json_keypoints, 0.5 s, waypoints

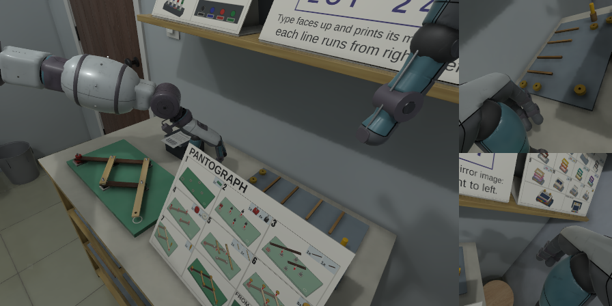R 590 -99 522, 0 -1 -100, 87 -50 0, 119, tips 21 -14 152, 30 130 154, 6 130 155. L 664 446 83, -2 -1 -100, -92 40 2, 40, tips 22 -28 153, 34 -87 155, 9 -88 155. Base. Camera 334 -136 609, 48 66 -58, 83 -56 6
{"right": {"points": [590.6, -97.5, 641.7, 530.1, -63.8, 521.5, 650.5, -133.4, 521.9], "thumb": [21.3, -13.6, 151.9], "index": [29.9, 129.6, 153.6], "middle": [5.8, 130.3, 154.5]}, "left": {"points": [667.2, 447.0, 203.0, 637.0, 457.8, 83.6, 691.5, 434.0, 82.5], "thumb": [21.7, -27.6, 153.5], "index": [33.9, -87.2, 155.0], "middle": [8.9, -87.9, 154.6]}, "base": [0.0, 0.0, 0.000]}

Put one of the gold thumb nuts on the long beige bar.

{"right": {"points": [590.7, -97.9, 641.6, 530.1, -64.0, 521.6, 650.5, -133.6, 521.7], "thumb": [21.2, -13.5, 151.9]}, "left": {"points": [791.9, 362.7, 194.4, 766.7, 373.1, 74.5, 815.9, 351.7, 74.3], "thumb": [21.8, -29.8, 153.3], "index": [33.4, -86.0, 154.3], "middle": [8.9, -85.5, 154.1]}, "base": [0.0, -0.1, 0.000]}
